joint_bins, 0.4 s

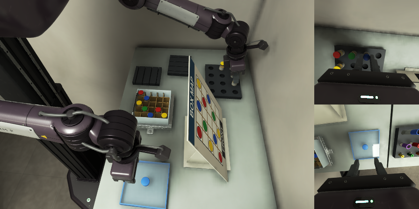R joints -35 -1 1 122 -2 -88 0, 276 -228 142, -1 0 -100, -1 -100 0, 46. L joints 28 3 -8 44 -11 -60 16, 607 209 53, 20 0 -98, 0 -100 0, 20. Torso joints 945. Base. Camera 392 -420 708, -11 58 -80, 99 11 -5

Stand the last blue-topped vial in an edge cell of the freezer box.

128 128 128 128 128 128 128 106 126 128 129 135 127 123 129 34 128 128 128 128
